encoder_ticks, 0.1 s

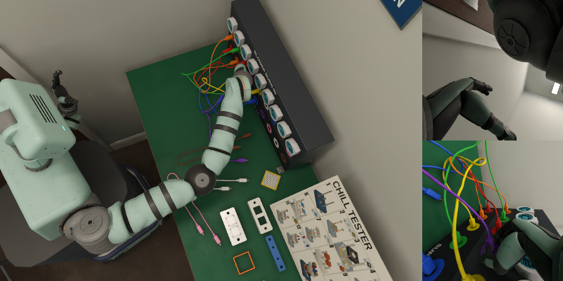R joints 97 33 -55 52 90 -56 -37, 781 -58 933, 62 -15 -77, 25 97 1, 3, tips 17 28 90, 15 49 92, 5 38 53. L joints -30 24 -18 144 0 79 27, 237 230 1001, 48 -50 72, -5 -83 -55, 81, tips 13 10 103, 18 -89 104, 3 -90 105. Torso joints 135. Base. Camera 349 -425 1875, 18 25 -95, 81 -58 0
3148,2428,1422,2645,3069,1415,1629,3,17,28,90,15,49,92,5,38,53,1707,2315,1845,3689,2051,2948,2360,81,13,10,103,18,-89,104,3,-90,105,135,0,0,2048

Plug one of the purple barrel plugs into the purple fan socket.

3155,2411,1429,2595,3083,1413,1595,0,18,50,76,20,28,77,5,38,52,1712,2314,1844,3688,2054,2942,2360,81,13,10,103,18,-89,104,3,-90,105,135,0,0,2048
